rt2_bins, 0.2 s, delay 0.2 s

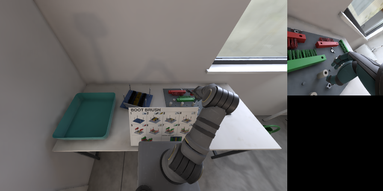R 514 -298 85, 0 0 -100, 51 -86 0, 29, tips 12 19 105, 20 60 105, 6 61 105. Base. Head 0 50. Camera 17 158 749, 64 0 -77, 0 -100 0

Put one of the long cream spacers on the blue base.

0 130 130 112 128 128 126 163 128 128 128 128 128 128 128 128 128 128 128 128 128 128
